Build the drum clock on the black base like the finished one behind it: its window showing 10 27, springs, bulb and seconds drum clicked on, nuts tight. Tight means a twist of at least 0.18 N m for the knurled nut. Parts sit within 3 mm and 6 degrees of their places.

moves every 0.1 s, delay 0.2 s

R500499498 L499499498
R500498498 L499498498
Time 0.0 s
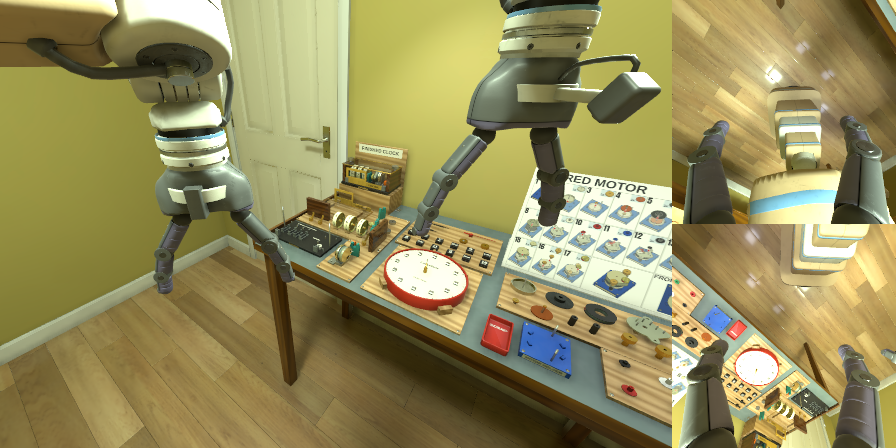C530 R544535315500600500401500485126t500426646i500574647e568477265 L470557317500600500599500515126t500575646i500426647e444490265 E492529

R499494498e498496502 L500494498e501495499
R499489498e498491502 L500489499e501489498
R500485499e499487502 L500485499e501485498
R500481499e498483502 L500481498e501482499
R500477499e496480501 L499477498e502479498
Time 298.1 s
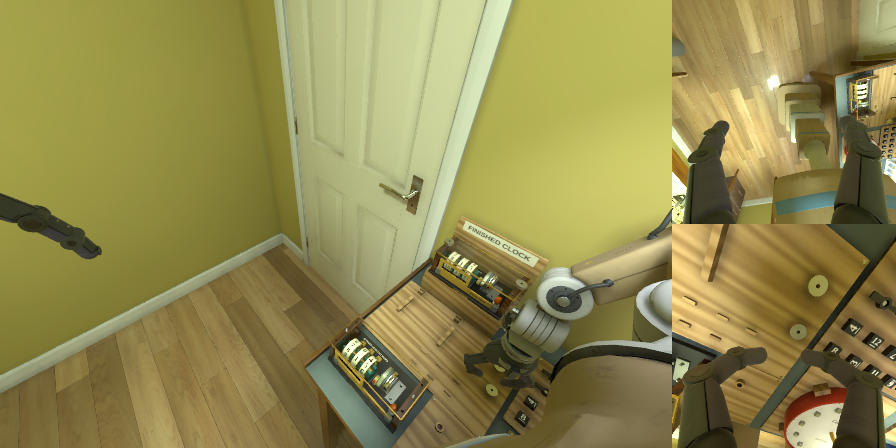C541 R594670312500600500596500472034t500474630i500525631e622550308 L420552293500600500587500550126t500575646i500426647e422482234 E470540

R507512498500493500500
R504511498500496500500
R501508498e497507502
R500504498e499505500
hold
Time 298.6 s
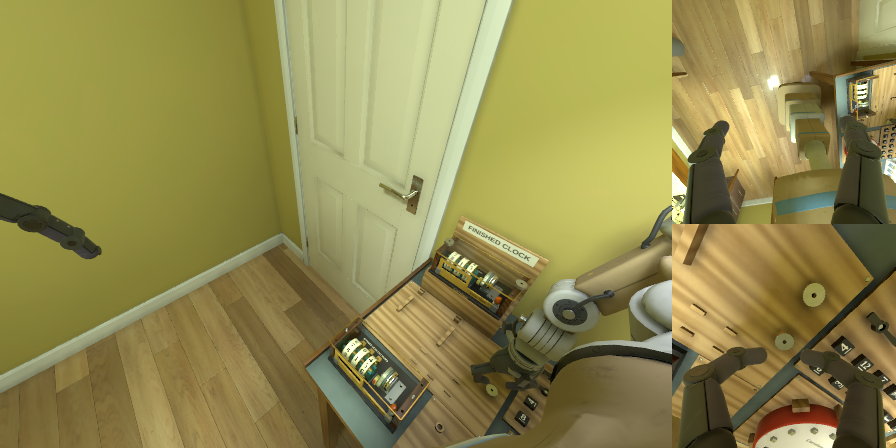C541 R597675312500600500598500480034t500474630i500525631e621553309 L420552293500600500587500550126t500575646i500426647e422482234 E470540

hold
hold
R499507499
R499516499
R500520498
R500518498
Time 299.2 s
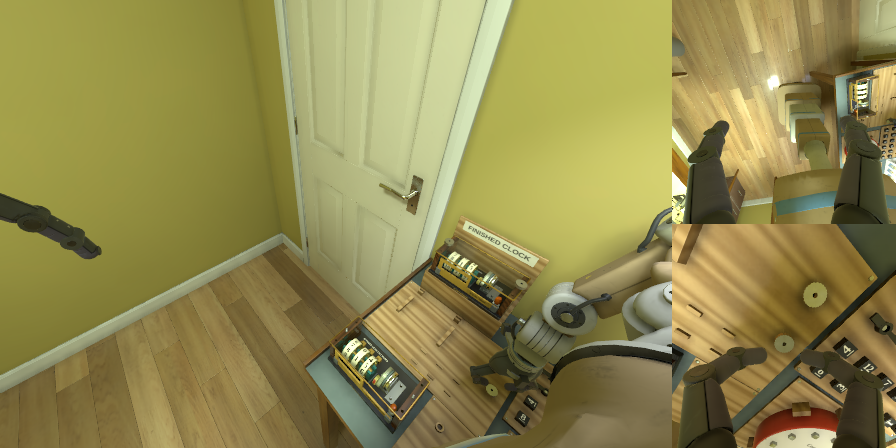C541 R597678312500600500598500480034t500474630i500525631e619557311 L420552293500600500587500550126t500575646i500426647e422483234 E470540

R500510499
R500502499
hold
Rt500506500i500495500
hold
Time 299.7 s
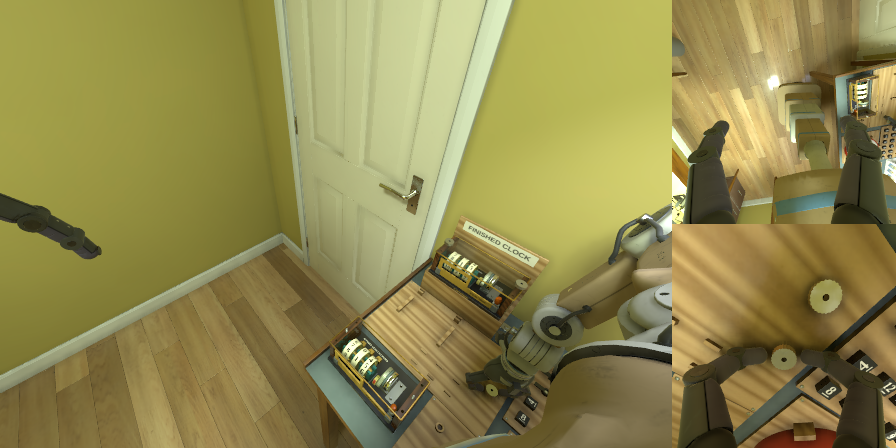C541 R597685312500600500598500480034t500474630i500525631e616561313 L420552293500600500587500550126t500575646i500426647e422482234 E470540

Ri500495500
Rt500502500i500495500
Ri500495500
Rt500497500i500499500
Rt500501498i500495497
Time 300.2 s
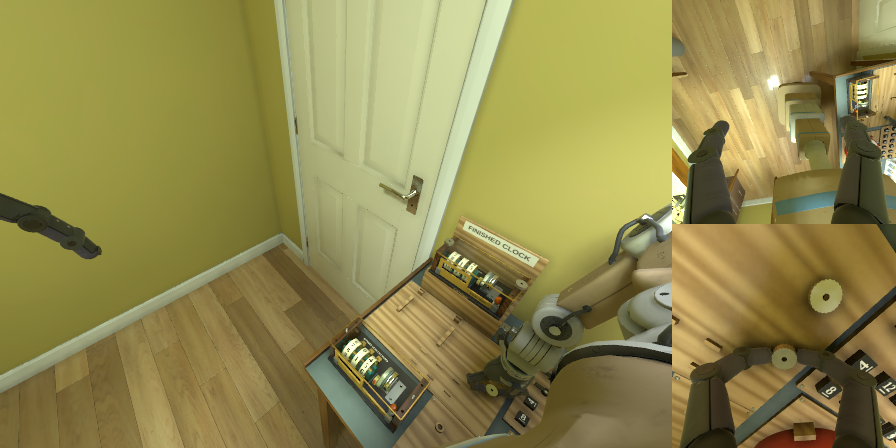C541 R597685312500600500598500480023t500480630i500519631e616561313 L420552293500600500587500550126t500575646i500426647e422482234 E470540

Rt500505497i500492495
Rt500507496i500490494
Rt500506497i500491496
Rt500507497i500489496
Rt500507498
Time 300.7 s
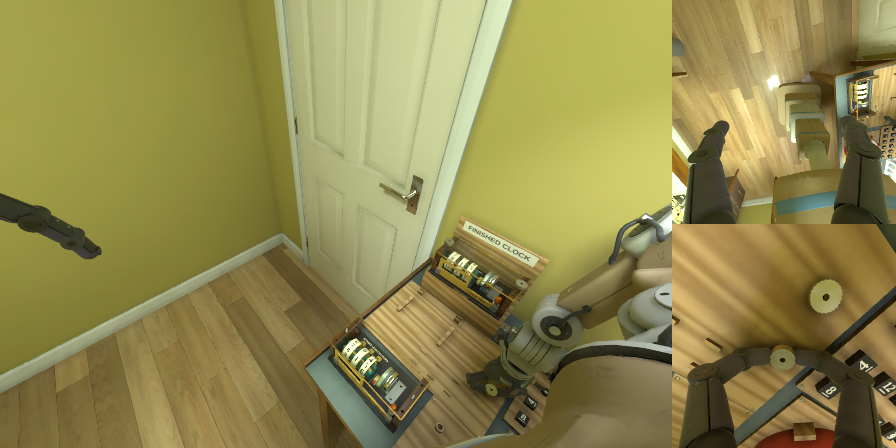C541 R597685312500600500598500480020t500480628i500517629e616561313 L420552293500600500587500550126t500575646i500426647e422482234 E470540

hold
R499497498
R497490498500498500500
R493483498500494500500
R480480496500484500500
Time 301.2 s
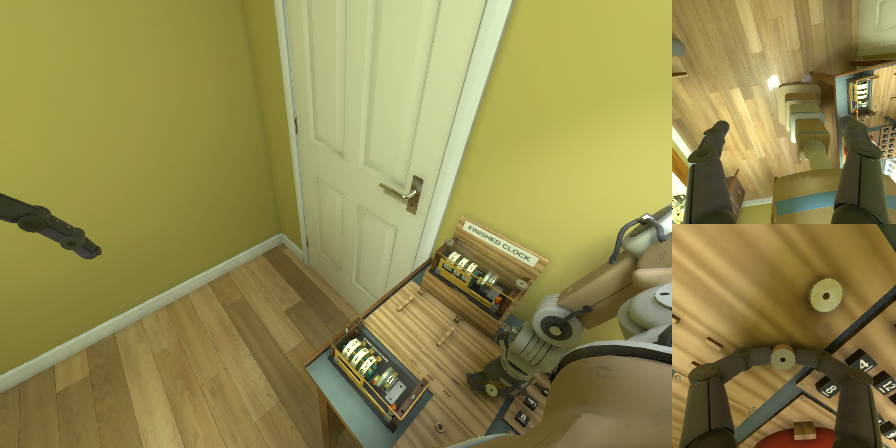C541 R596682311500600500598500483020t500480629i500517630e617560312 L420552293500600500587500550126t500575646i500426647e422482234 E470540

R466480493500474500500
R456477492500465500500
R450475491500460500500
R447475490500457500500
R448475490500458500500
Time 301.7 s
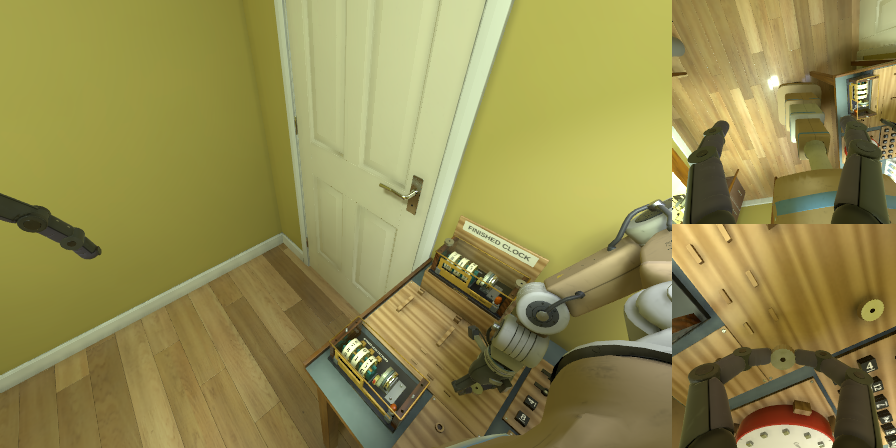C541 R578672309500600500595500532020t500480629i500517630e614558316 L420552293500600500587500550126t500575646i500426647e422482234 E470540

R448475490500459499500e455509532
R449476490500459499500e444507534
R455479492500463499500e443503529
R465485493500472499500e453502520
R477497494499482500500e469504509
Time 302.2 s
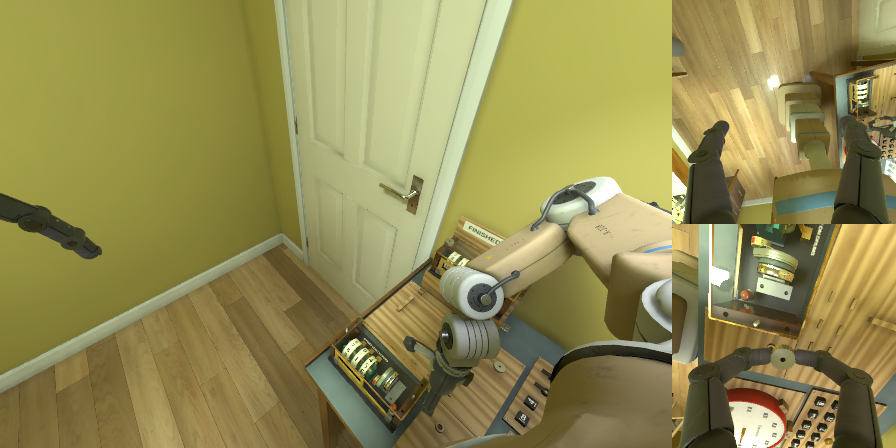C541 R551660304500600501546500589020t500480629i500517630e591562330 L421552293500600500587500550126t500575646i500426647e422482234 E470540

R489508496499491500500
R496507498500496500500
hold
R500499498
hold
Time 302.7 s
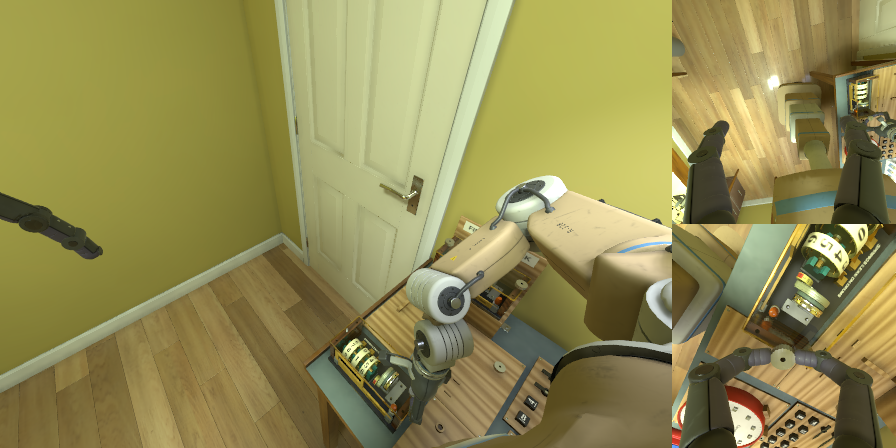C541 R545661303500600500529500596020t500480629i500517630e582564333 L421552293500600500587500550126t500575646i500426647e422482234 E470540

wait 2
R500500498
R500502498
R500503499
R500504499
R499504499
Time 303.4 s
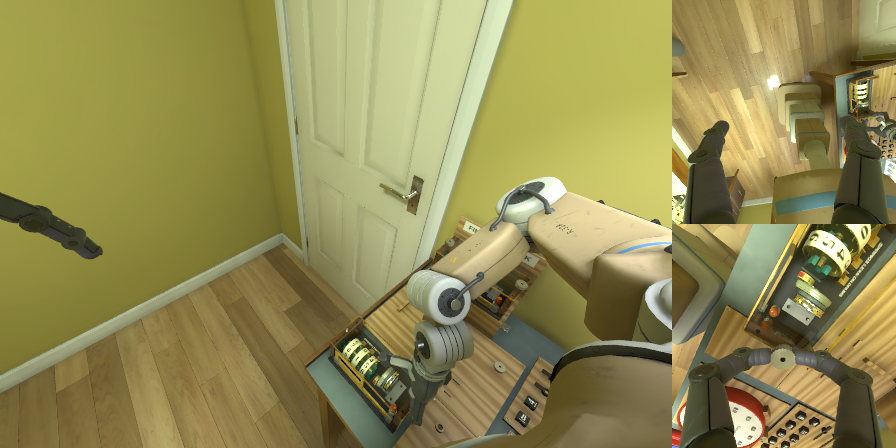C541 R545662302500600500529500596020t500480629i500517630e582565332 L421552293500600500587500550126t500575646i500426647e422482234 E470540

R499504498
R500503498
hold
hold
R499498499
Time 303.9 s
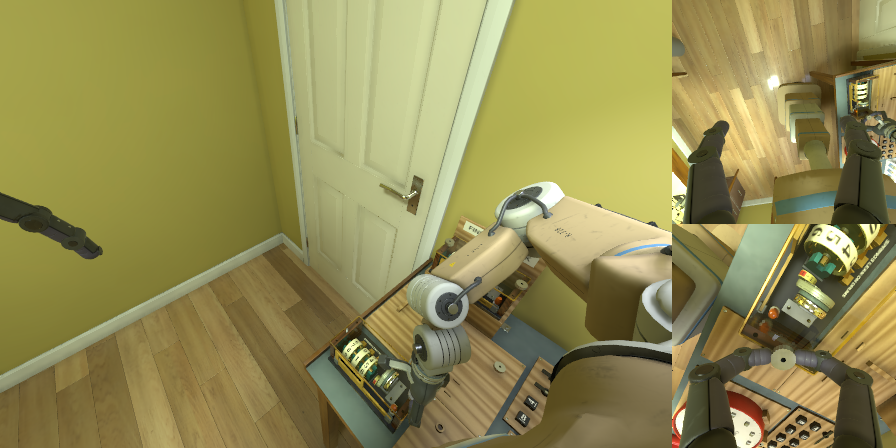C541 R545664303500600500529500596020t500481629i500517630e582567332 L421552293500600500587500550126t500575646i500426647e422482234 E470540

hold
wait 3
R500499499500524500500
R500499499500549500500t500508497i500487494
R501499499500558500500t500508496
R501499498500558499500
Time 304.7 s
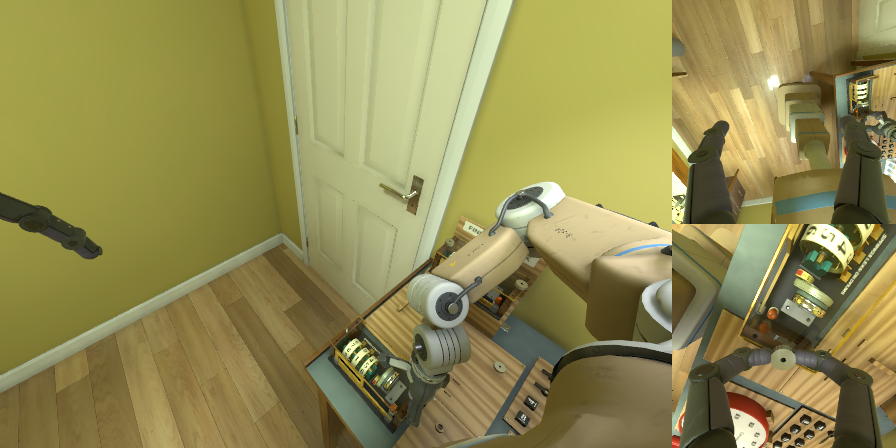C541 R545664303500600500560500580020t500481629i500517630e583567331 L421552293500600500587500550126t500575646i500426647e422482234 E470540

R501499498500557499500
R500499498500558500500e501501499
R500499498501558500500
R500499498500558500500
R500499498500558500500
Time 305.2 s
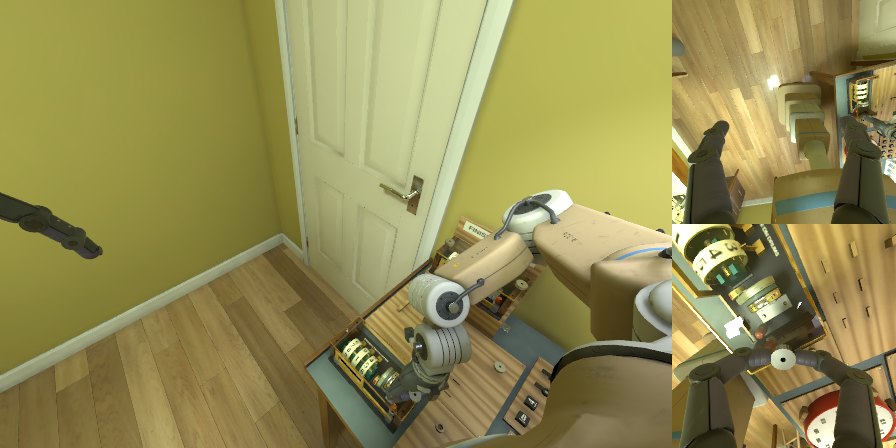C541 R546664302500600500600500495019t500481629i500517630e585569330 L421552293500600500587500550126t500575646i500426647e422482234 E470540

R500499498500559500500
R500499497500559500500
R500499497500559499500
R500499498500559499500e498502500
R499499498500559500500
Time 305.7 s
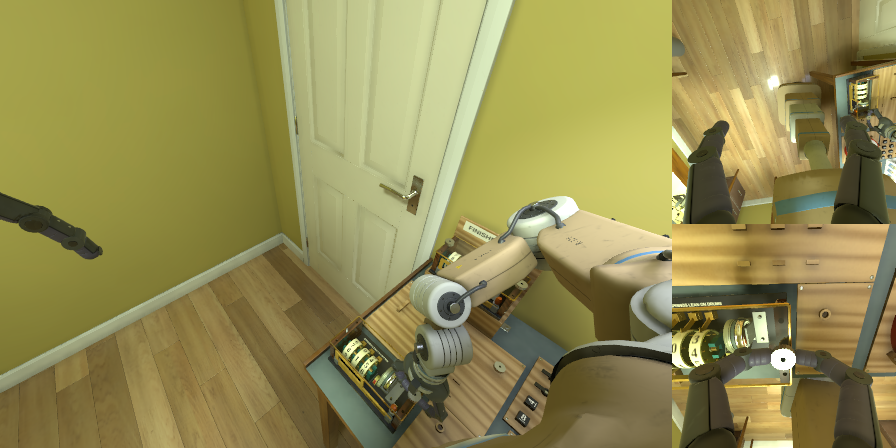C541 R546664302500600500542500409019t500481629i500517630e587571328 L421552293500600500587500550126t500575646i500426647e422482234 E470540

R499499498501558500500
R499499498500560500500
R499499498500559500500
R499499498500558500500e499502499
R499499498500559500500
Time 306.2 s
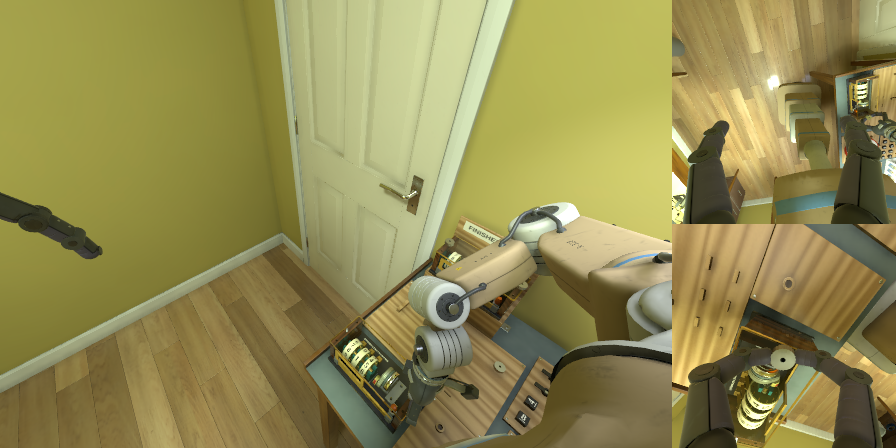C541 R545664302500600500431500427019t500481629i500517630e588573327 L421552293500600500587500550126t500575646i500426647e422482234 E470540

R499499499500559500500
R499499499500559500500
R499499499500558500500
R499499499500558500500
R499499499500559500500t500506497i500490495e499501499
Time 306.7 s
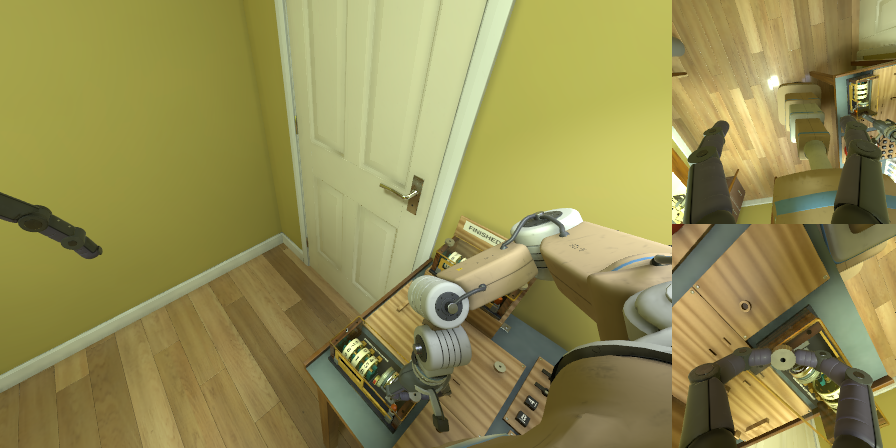C541 R545664302500600500404500527019t500481629i500517630e589575326 L421552293500600500587500550126t500575646i500426647e422482234 E470540

R499499499500558500500t500502499i500496499
R499499499500555500500t500499500i500501500
R500499499500535500500t500497500i500503500
Rt500495500i500505500
Rt500494501i500507500
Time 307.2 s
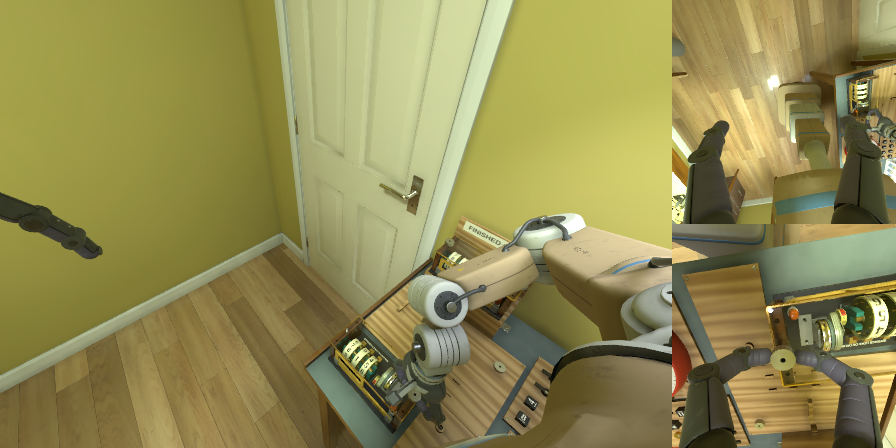C541 R545665302500600500466500594023t500479629i500519630e589576325 L421552293500600500587500550126t500575646i500426647e422482234 E470540

Rt500497501
Ri500503500
R500496499501484500500t500501500
R501492498501461500500
R501492498500448500500
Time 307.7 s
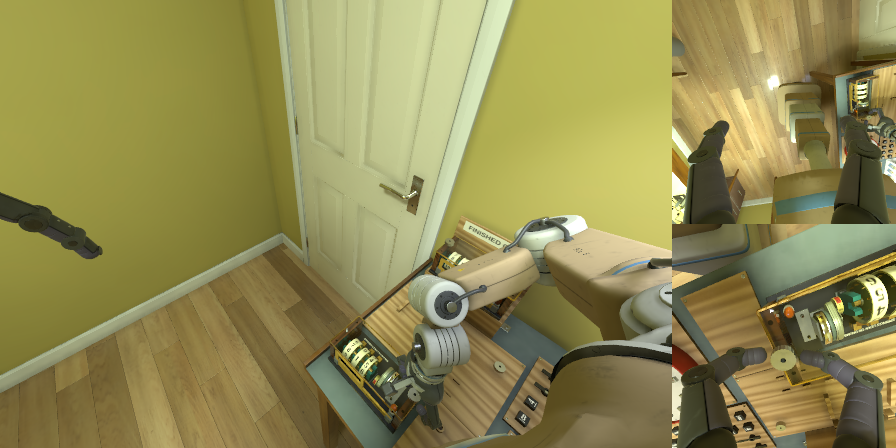C541 R545665302500600500465500594034t500474630i500525630e590576325 L421552293500600500587500550126t500575646i500426647e422482234 E470540

R500496499500445499500e496494506
R500498499500444499500
R499499499500444500500
R499499498500445500500
R500499498500443500500
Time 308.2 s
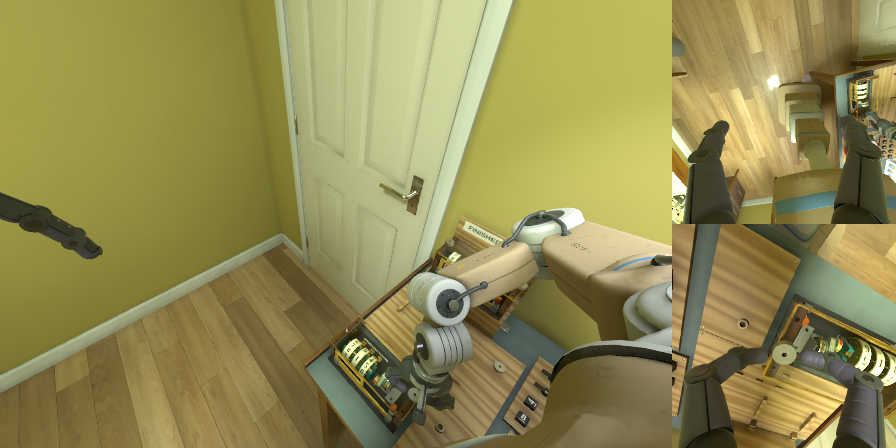C541 R545663302500600500401500514034t500475630i500525630e588574326 L421552293500600500587500550126t500575646i500426647e422482234 E470540

R500498498500444500500
R500498499500444500500e497495504
R500499499500444500500
R499499499500444500500
R499498499500444500500
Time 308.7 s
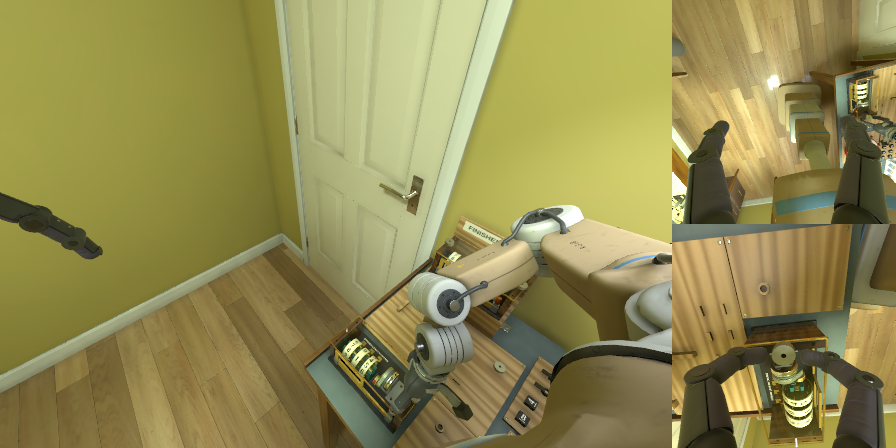C541 R545663302500600500430500428034t500475630i500525630e588572328 L421552293500600500587500550126t500575646i500426647e422482234 E470540

R500498499500444500500
R500499498500445500500
R500499498500445500500e496496503
R499499499501445500500
R499498499501444500500
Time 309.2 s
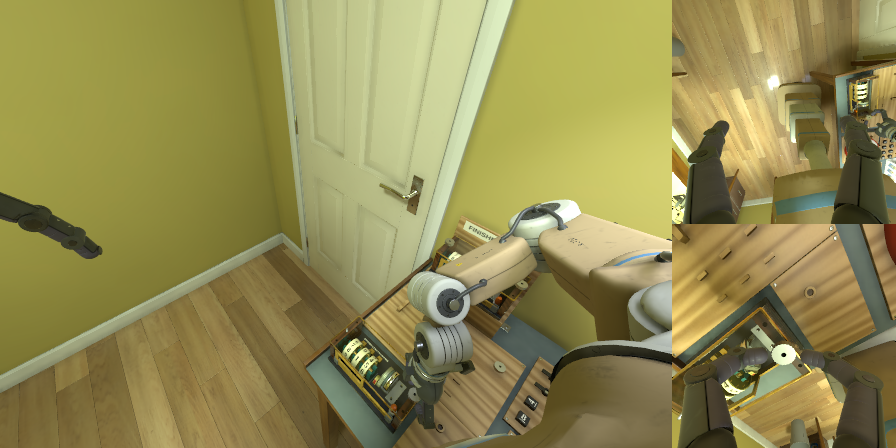C541 R545663302500600499536499407034t500475630i500525630e586571328 L421552293500600500587500550126t500575646i500426647e422482234 E470540

R500498499500444500500
R500499499500444500500
R500499499500443500500e497495503
R500498498500445500500
R500498498500444500500
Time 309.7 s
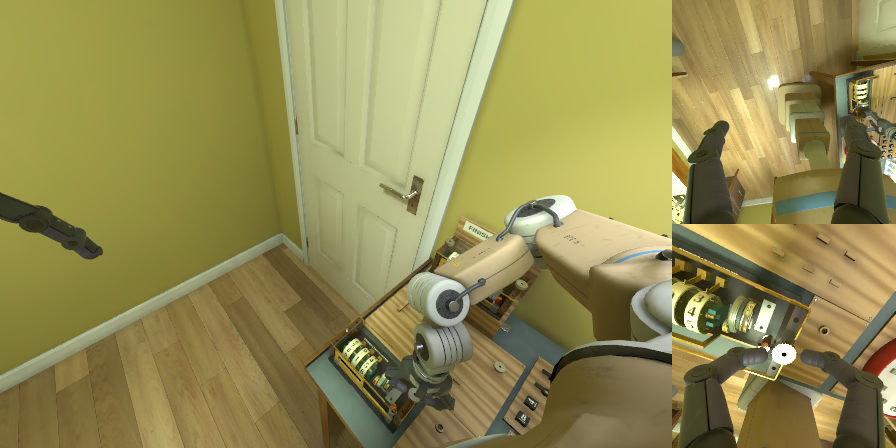C541 R545663302500600500597500474034t500475630i500525630e585570330 L421552293500600500587500550126t500575646i500426647e422482234 E470540

R499499499500445500500
R499499499500445500500
R500499498500444500500t500502500i500498500e497495504
R500499498500444500500t500505500i500495500
R500500499500444500500
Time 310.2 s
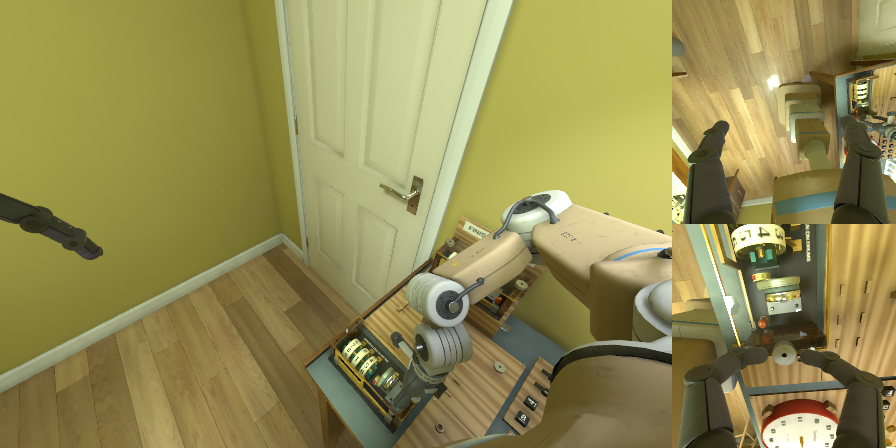C541 R545663302500600500572500570033t500475630i500525630e584568331 L421552293500600500587500550126t500575646i500426647e422483234 E470540

R500500499500461500500i500495500
R500499499500482500500t500502500i500495500
Rt500502500i500500501
Rt500498500i500499500
R499499498500501500500t500502498i500494497
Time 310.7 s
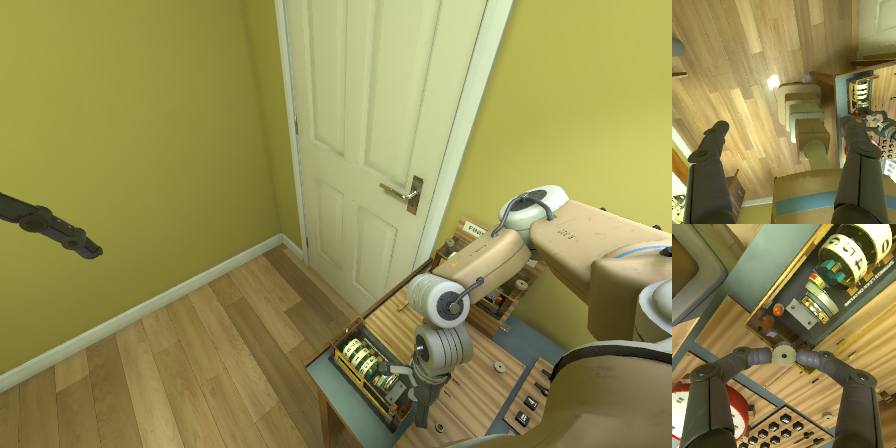C541 R545663302500600500512500599023t500480630i500520631e583568331 L421552293500600500587500550126t500575646i500426647e422482234 E470540

R499499498500517500500t500505497i500488494
R500499498500541500500t500508496i500485492
R500499498500555500500
R500499498500559500500t500508497i500486493
R500499498500559500500e501501499
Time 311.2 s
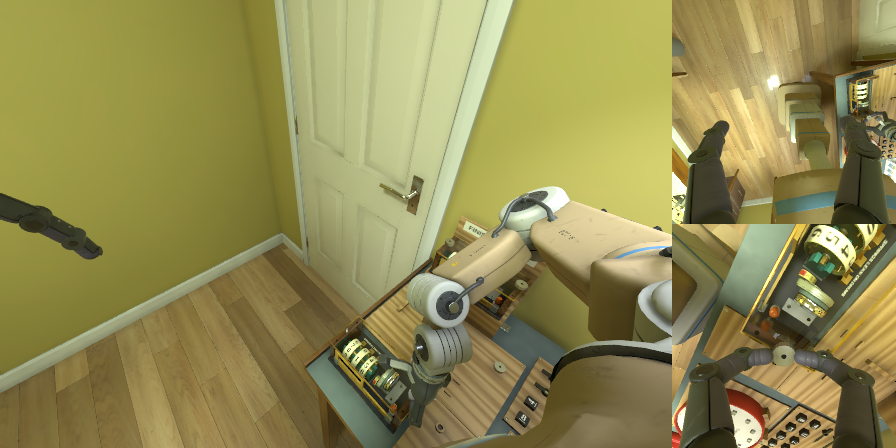C541 R545663302500600500558500582020t500481629i500518630e584569330 L421552293500600500587500550126t500575646i500426647e422482233 E470540

R500499498500558500500
R499499498500558500500
R499499498500558499500
R500499498500558499500
R499499498501559500500
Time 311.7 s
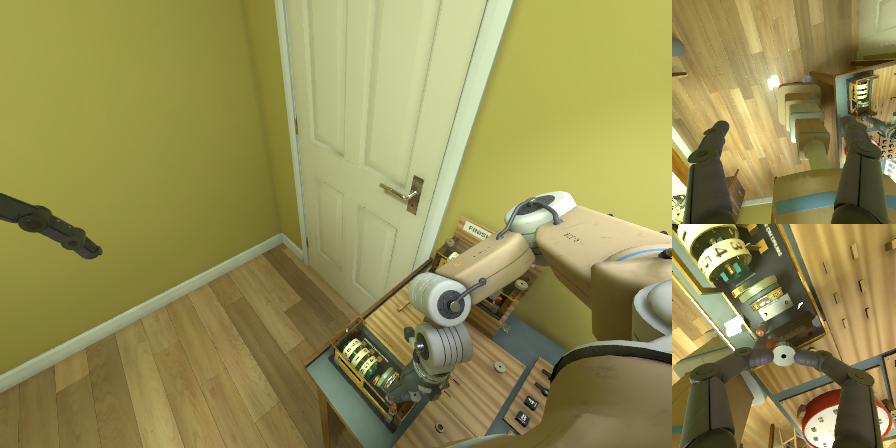C541 R545663302500600499599500487020t500481629i500518630e586570329 L421552293500600500587500550126t500575646i500426647e422482234 E470540

R499499498501560500500
R500499498500560500500e500501499
R499499498500558500500
R499499499500558499500
R499499499500559500500
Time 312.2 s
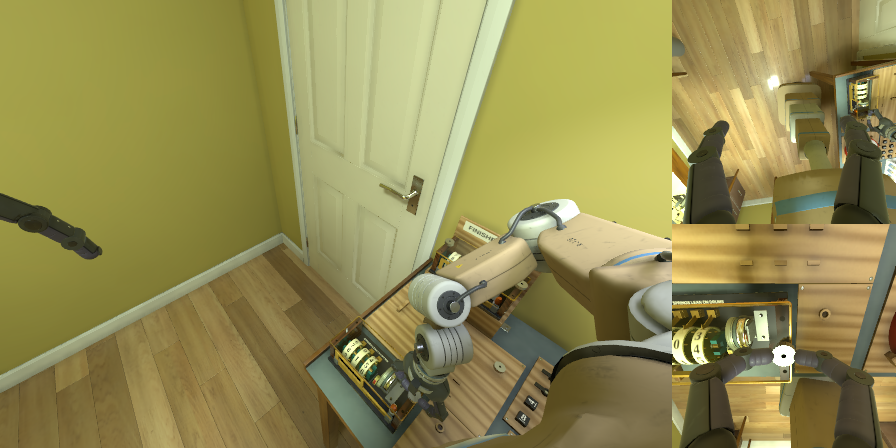C541 R545663302500600500544500410020t500481629i500518630e587571328 L421552293500600500587500550126t500575646i500426647e422482234 E470540

R500499498500558500500
R500499499500558500500
R500500499500559500500
R500500499500558500500e499501499
R500499498500559500500
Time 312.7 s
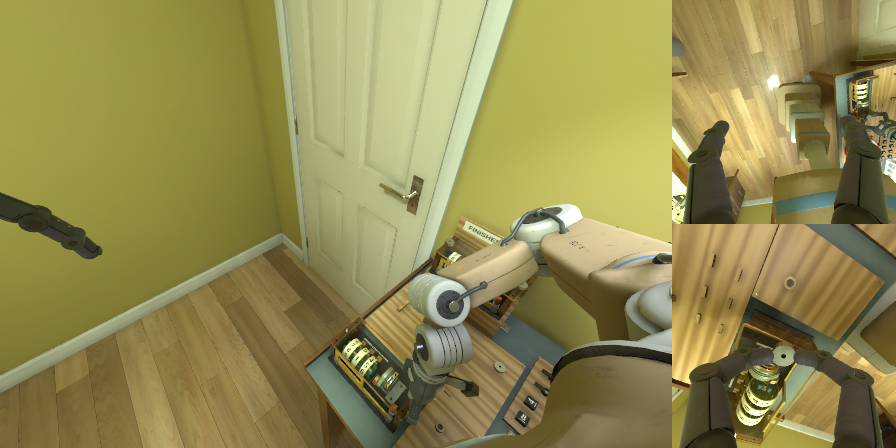C541 R545663302500600500433500426020t500481629i500518630e588574327 L421552293500600500587500550126t500575646i500426647e422482234 E470540

R500499498500559500500
R500500499500558500500
R500500498500559500500
R500499498500559500500t500507496i500487494
R500499498500559500500t500503499i500494498e501500500
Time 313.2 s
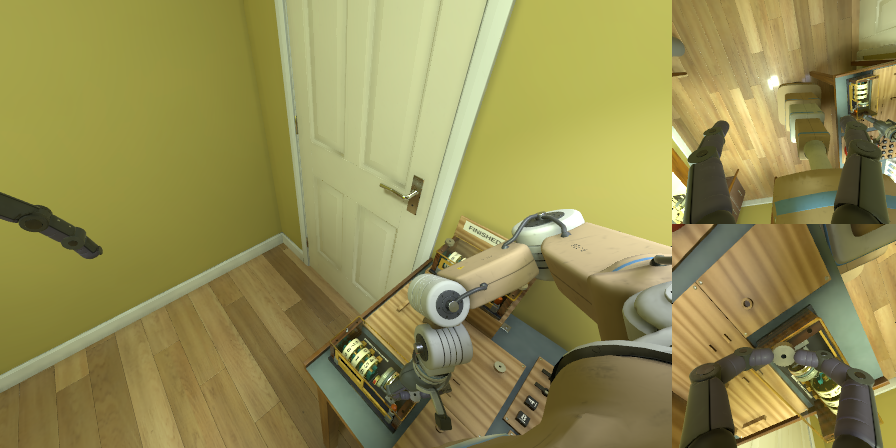C541 R545663302500600500401500514020t500481629i500518630e589575326 L421552293500600500587500550126t500575646i500426647e422482234 E470540

R500500498500558500500t500499500i500500501
R500500498500542500500t500497500i500502500
R500499499500517500500t500495500i500504500
Rt500495500i500505499
Ri500505500
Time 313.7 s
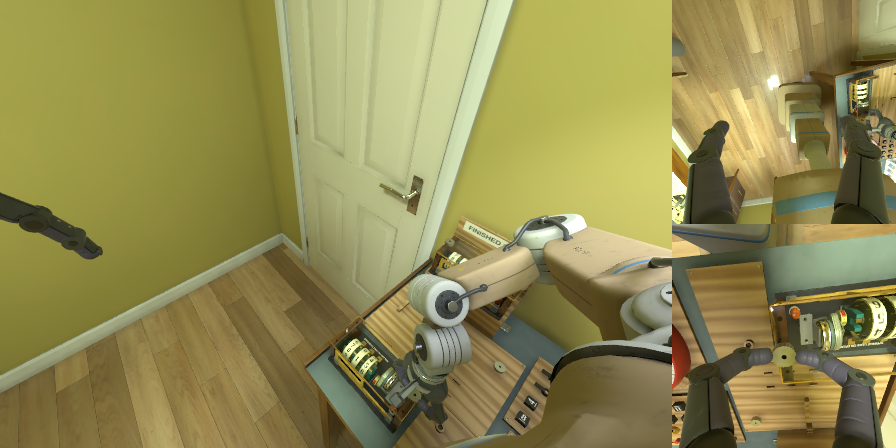C541 R545664302500600500451500587026t500478629i500521631e590576325 L421552293500600500587500550126t500575646i500426647e422482234 E470540

Rt500499501i500503500
R499498498500491500500i500501500
R499497498500469500500
R500496499500450500500
R500497499500443500500
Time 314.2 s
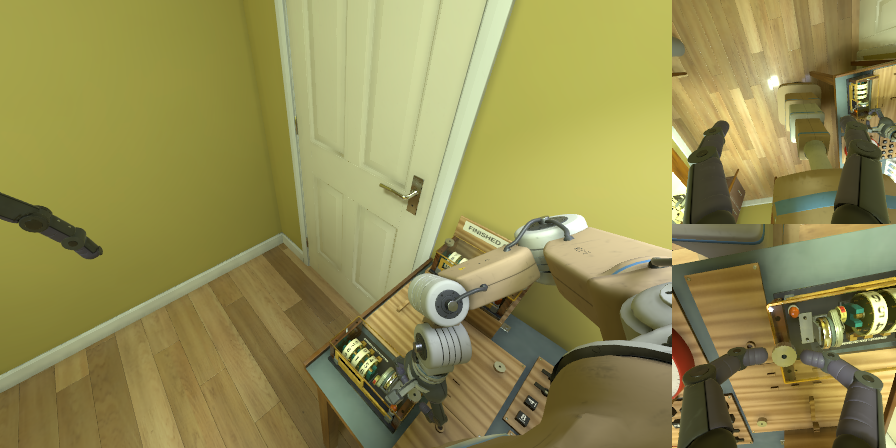C541 R545663302500600500434500575033t500475630i500525630e589575325 L421552293500600500587500550126t500575646i500426647e422482234 E470540

R500498499500443500500
R499499499500441500500e497495505
R499499498500442500500
R499498499500442500500
R500498499500442500500
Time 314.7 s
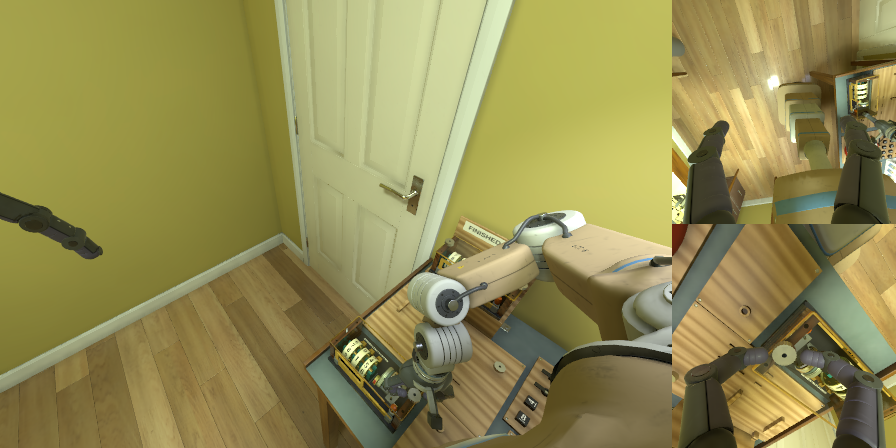C541 R545663302500600500401500489033t500475630i500525630e588574327 L421552293500600500587500550126t500575646i500426647e422482234 E470540

R500499499500441500500
R500499498500441500500
R499498498500441501500e497495503
R499498499500442501500
R500499499500442500500
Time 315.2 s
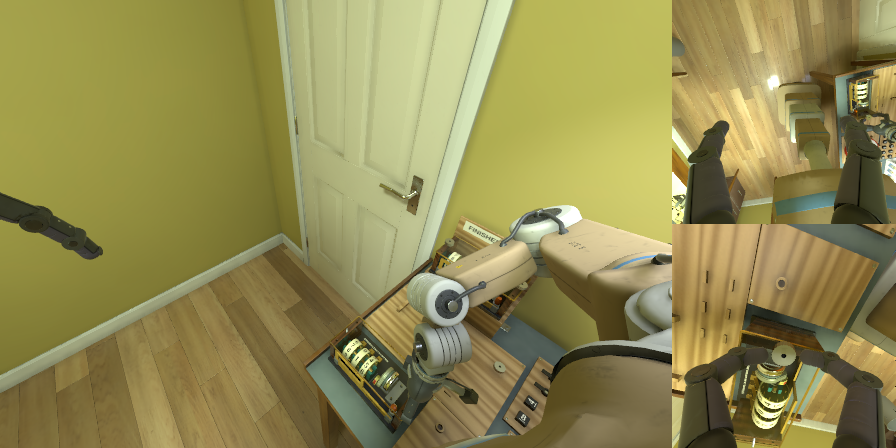C541 R545663302500600500464500407033t500475630i500525630e587573327 L421552293500600500587500550126t500575646i500426647e422482234 E470540

R500499499500441500500
R500498499500441500500
R500498498501442500500
R500499498501442500500e496496504
R500499499500441500500
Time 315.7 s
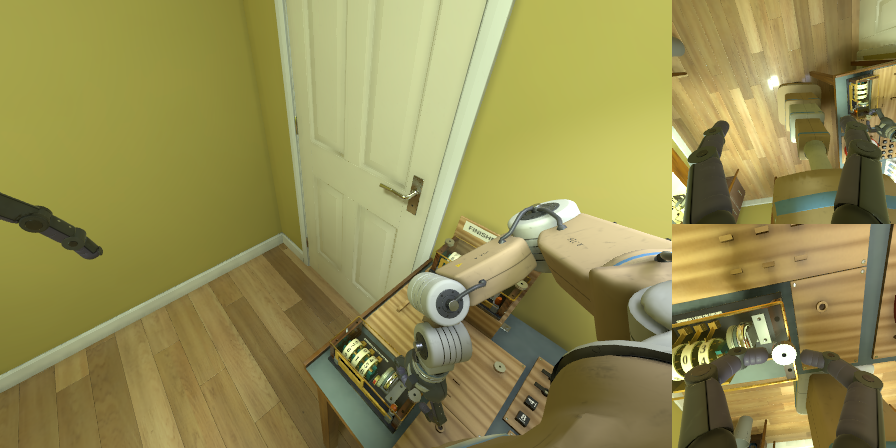C541 R545663302500600500565500424033t500475630i500525630e587571328 L421552293500600500587500550126t500575646i500426647e422482234 E470540

R500499499500442500500
R499498499500441500500
R500498498500441500500
R500499498500442500500
R500499499500442500500e496495503
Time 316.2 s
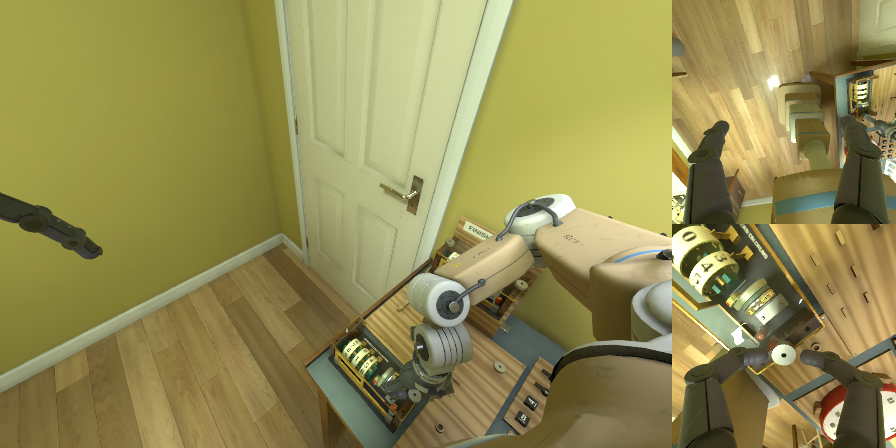C541 R545663302500600500597500523033t500475630i500525630e585570330 L421552293500600500587500550126t500575646i500426647e422482234 E470540

R499499499500441500500t500505500i500495500
R499499499500440500500
R499500499500450500500i500495500
R500500499500472500500t500502500i500495500
Rt500497500i500495500
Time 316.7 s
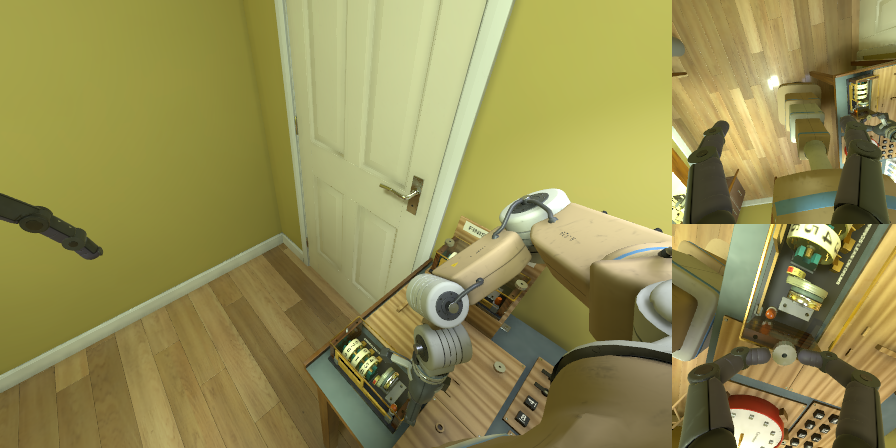C541 R545663302500600500527500596025t500480630i500521630e584568331 L421552293500600500587500550126t500575646i500426647e422482234 E470540

Rt500500499i500497499
Rt500504497i500492496
R500499497500509500500t500507496i500489494
R500499497500530500500t500504498i500492496
R500499498500548500500t500504498i500491495
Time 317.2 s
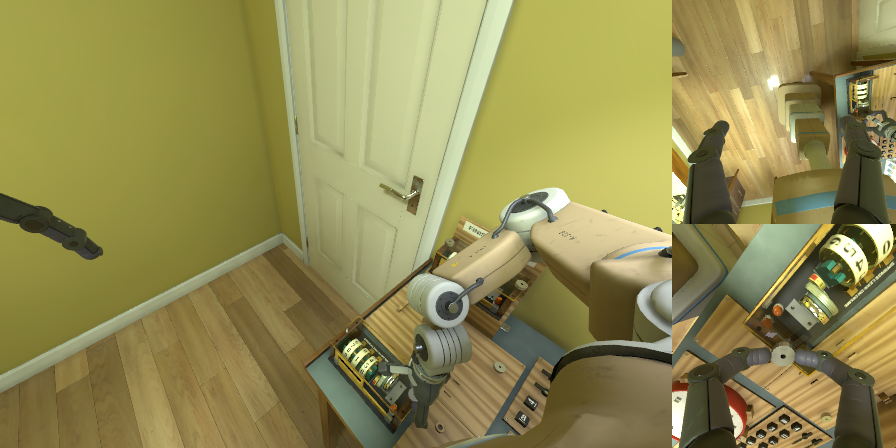C541 R545664302500600500517500599021t500480629i500518630e584569330 L421552293500600500587500550126t500575646i500426647e422482234 E470540

R499498498500556500500t500505498i500489495e501502499
R499498498500557500500t500506497i500488494
R499498498500557500500
R499498498501556500500t500508497i500486494
R499498498501556500500
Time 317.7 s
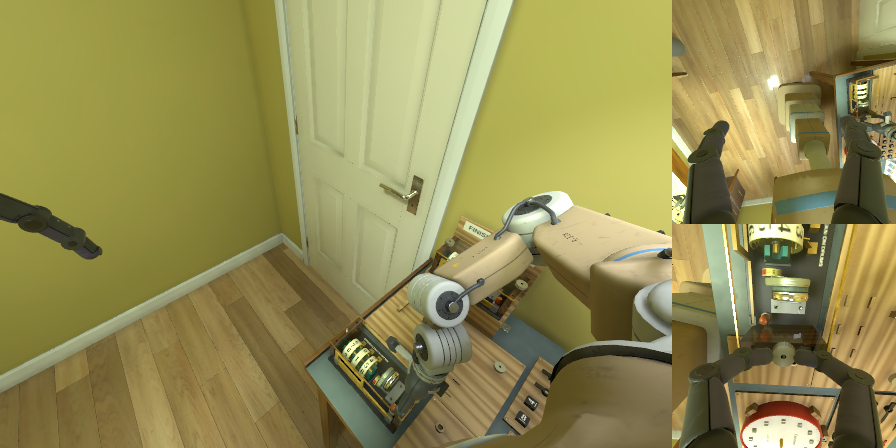C541 R545664302500600499586500551020t500481629i500518629e586570329 L421552293500600500587500550126t500575646i500426647e422482233 E470540

R499499498500555500500e500501499
R499499498500557500500
R499499498500557500500
R499499499500556500500
R499499499500557499500
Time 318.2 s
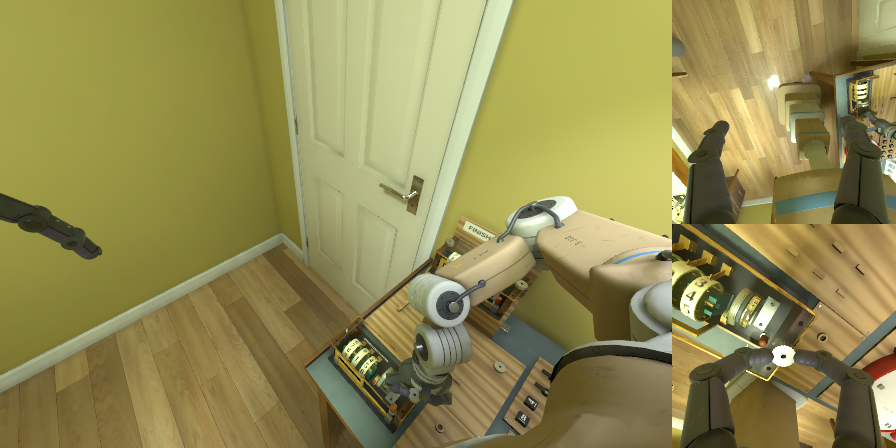C541 R545664302500600500588500452020t500481629i500518630e587571328 L421552293500600500587500550126t500575646i500426647e422482234 E470540

R499499499501556499500
R499499499501557500500e500501500
R500499499500556500500
R500499499500557500500
R500499499500556500500
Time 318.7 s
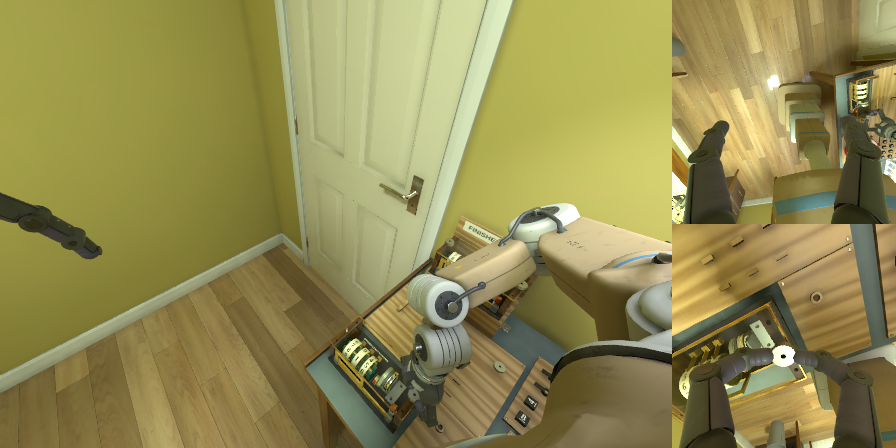C541 R545664302500600500492500400020t500481629i500517630e588573327 L421552293500600500587500550126t500575646i500426647e422482234 E470540

R500498499500556500500
R500498499500556500500
R500499499500556499500
R500499498500555499500e498501500
R500499498500556500500
